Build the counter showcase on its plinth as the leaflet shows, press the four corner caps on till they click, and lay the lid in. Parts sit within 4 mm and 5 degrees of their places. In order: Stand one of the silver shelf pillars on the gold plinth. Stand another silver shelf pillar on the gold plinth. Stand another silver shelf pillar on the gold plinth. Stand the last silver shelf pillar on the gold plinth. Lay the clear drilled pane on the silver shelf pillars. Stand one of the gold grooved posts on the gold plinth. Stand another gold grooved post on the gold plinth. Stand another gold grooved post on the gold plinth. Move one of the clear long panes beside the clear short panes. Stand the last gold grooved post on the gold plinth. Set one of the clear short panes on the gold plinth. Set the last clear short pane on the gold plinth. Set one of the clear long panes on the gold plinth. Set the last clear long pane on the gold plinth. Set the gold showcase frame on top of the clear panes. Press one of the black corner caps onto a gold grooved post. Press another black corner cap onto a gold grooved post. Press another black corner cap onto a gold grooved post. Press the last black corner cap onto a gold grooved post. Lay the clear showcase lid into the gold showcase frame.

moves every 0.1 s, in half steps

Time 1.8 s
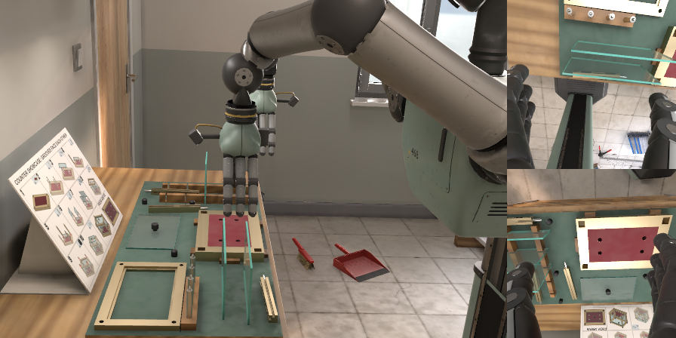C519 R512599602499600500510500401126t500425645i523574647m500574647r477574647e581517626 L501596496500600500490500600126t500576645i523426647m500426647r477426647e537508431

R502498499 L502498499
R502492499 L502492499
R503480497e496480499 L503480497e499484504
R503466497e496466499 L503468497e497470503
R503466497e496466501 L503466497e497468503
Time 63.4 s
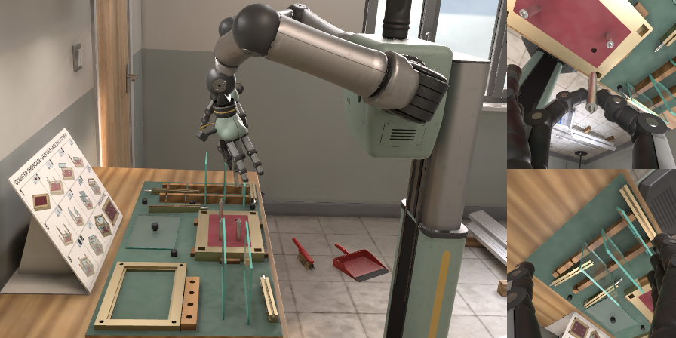C519 R484609675499600500585501448126t500425645i523574647m500574647r477574647e542523716 L497616593519597513441501581006t500513644i523420645m500490646r477414642e508520515

L504584509502508499500e481556524
L501574498502506499500
L502560499502504499500
L503546497502504501500
L502530499
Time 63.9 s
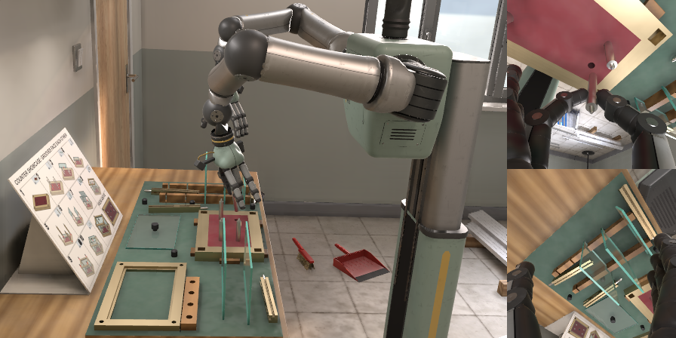C519 R484609674499600500585501448126t500425645i523574647m500574647r477574647e542523716 L497634593521597513446500584006t500513644i523420645m500490646r477414642e505532518

L503518497
L503506497500500500500
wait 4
L503498497
hold
hold
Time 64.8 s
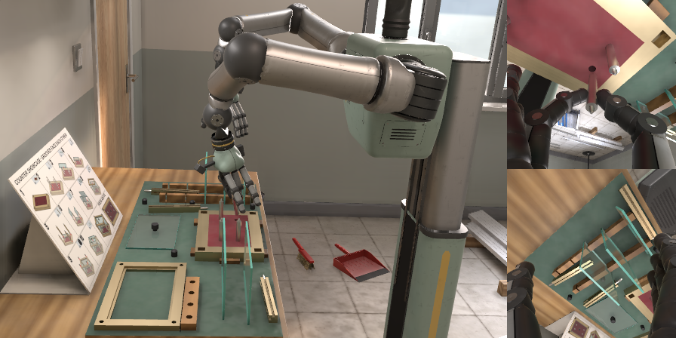C519 R484609674499600500585501448126t500425645i523574647m500574647r477574647e542523716 L497635593521597513446500584006t500513644i523420645m500490646r477414642e504533518

hold
L501502498
L502504499
L502506499498500499500
L502508499
L502508499499502498500
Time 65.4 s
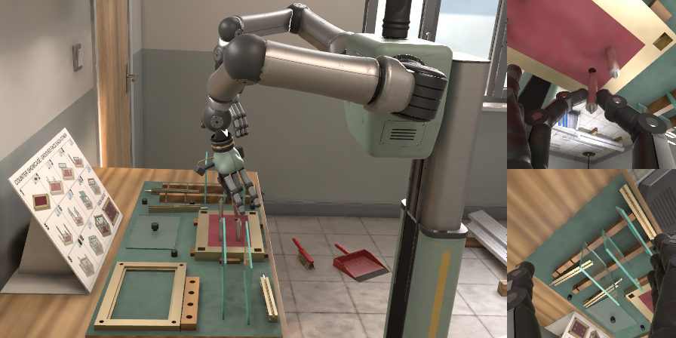C519 R484609674499600500585501448126t500425645i523574647m500574647r477574647e542523716 L497637593521597512446501584006t500513644i523420645m500490646r477414642e504534520

L503508497499502498500
L503506497498500499500
L503506497
L501506498
L497504495
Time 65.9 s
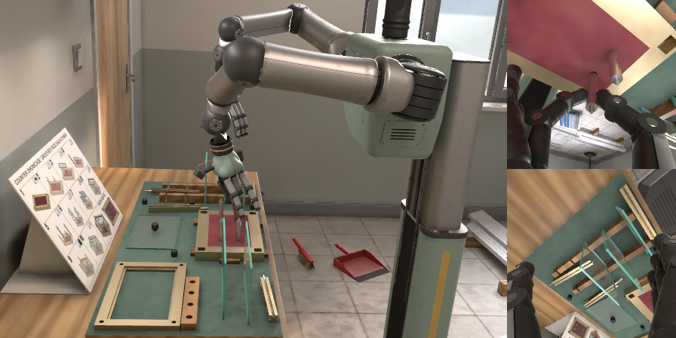C519 R484609674499600500585501448126t500425645i523574647m500574647r477574647e542523716 L497639593522597511446503584006t500513644i523420645m500490646r477414642e504536521

L501498496496500505500
L506496502492500512500
L511496505489500518500
L513498506489500518500
L515500506489500518500
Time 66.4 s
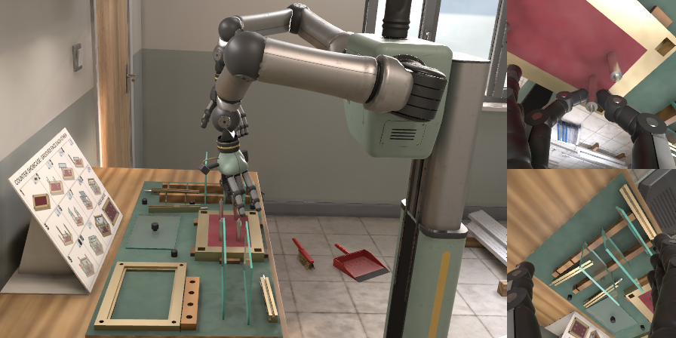C519 R484609674499600500585501448126t500425645i523574647m500574647r477574647e542523716 L498639594512599504446503584006t500513644i523420645m500490646r477414642e504533526

L513500504489500518500
L512502503492500514500
L508504502
L504506499499500502500
L504508499
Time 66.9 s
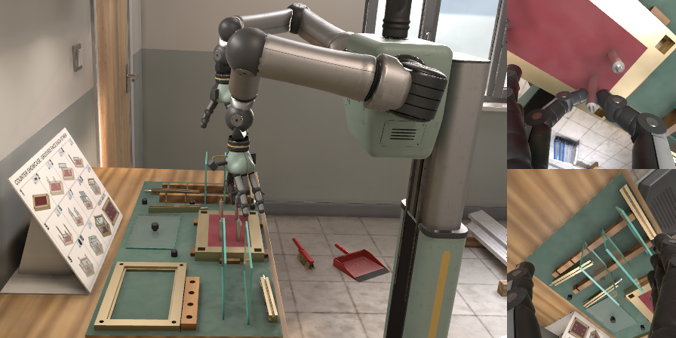C519 R484609674499600500585501448126t500425645i523574647m500574647r477574647e542523716 L500640595502600498446503584006t500513644i523420645m500490646r477414642e505532532

L504508499
L502508499
L502506499
L502506499
L502508499
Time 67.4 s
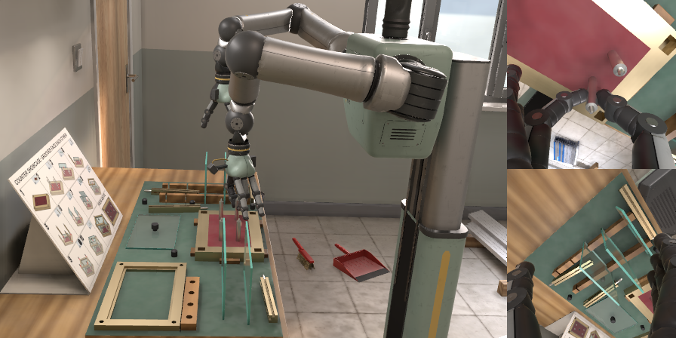C519 R484609674499600500585501448126t500425645i523574647m500574647r477574647e542523716 L500643595502600498446503584006t500513644i523420645m500490646r477414642e504534532

L502508499
L503506497
hold
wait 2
Lt500491496m500514494
Lt500499500m500501500
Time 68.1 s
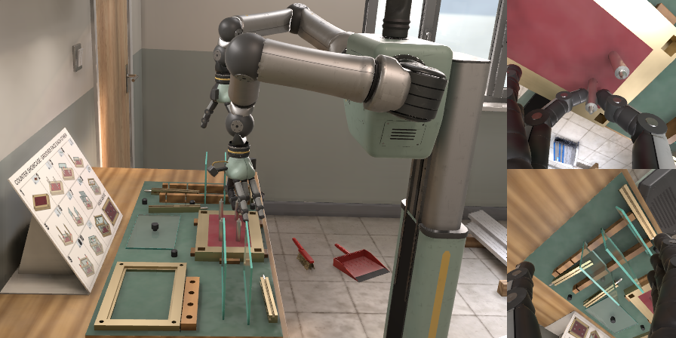C519 R484609674499600500585501448126t500425645i523574647m500574647r477574647e542523716 L500644595502600498446503584007t500513644i523420645m500489646r477414642e504535532

Lt500501500m500499500
hold
Lt500501500
Lt500501500m500500499
Lt500505500m500496500
Lt500509500i500489494m500491500r500492495
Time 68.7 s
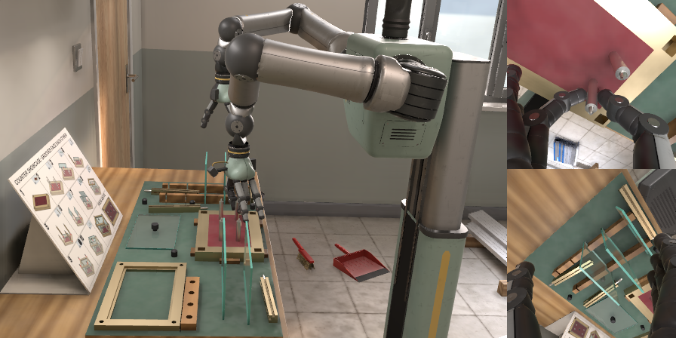C519 R484609674499600500585501448126t500425645i523574647m500574647r477574647e542523716 L500644595502600498446503584012t500516645i523420645m500487646r477414642e504535532

Li500484490r500492494
Lt500504500i500485490m500495500r500492494
Li500492494r500492494
Li500495496r500491493
Lr500493494
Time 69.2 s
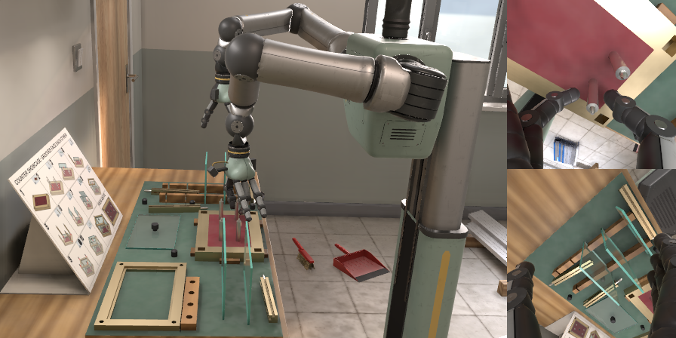C519 R484609674499600500585501448126t500425645i523574647m500574647r477574647e542523716 L500644595502600498446503584026t500523645i523405636m500479646r477402633e504535532

Li500496497
Li500496497r500498498
Li500496497r500496496
Li500496496r500496496
R506498495502498501500t500503500i500497500m500497500r500497500 L502486499
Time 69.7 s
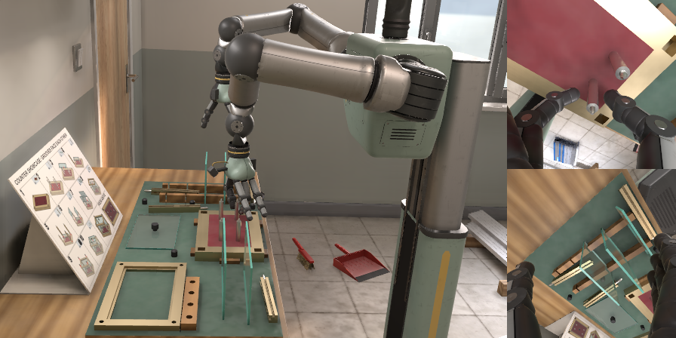C519 R484609674499600500585501448126t500425645i523574647m500574647r477574647e542523716 L500644595502600498446503584026t500523645i523400632m500479646r477400632e504535532

R509498490504494501500t500506500i500494500m500494500r500494500 L502458499i500497497
R513498485504492499500t500509500i500491500m500491500r500491500 L502430499500496500500
R515496484506492500500t500510500i500490500m500490500r500490500 L502408499500488500500
R515498484506490500500t500510500i500489500m500489500r500489500 L502398494500478500500e514440481
R515498484506490500500t500508500i500489500m500489500r500489500 L501394490502470501500e518436474
